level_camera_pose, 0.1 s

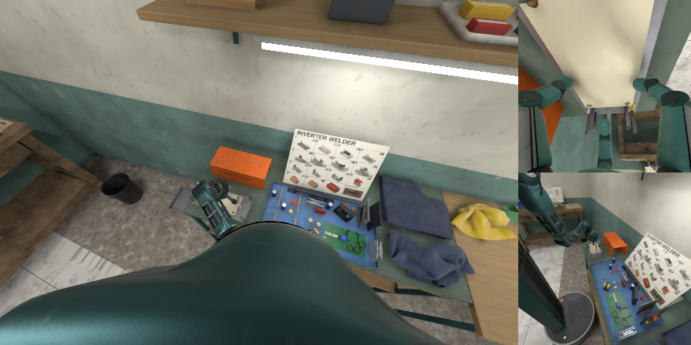R -223 799 369, -33 92 20, -82 -18 -54, 97, tips 0 -63 152, 49 28 153, -44 25 153. Base. Camera 844, 0 84 54, 100 0 0
R444700342467592520418482446097t500500500i500500500m500500500 B500500500

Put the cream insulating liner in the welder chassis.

R444700342467592520418482446082t500504500i495497500
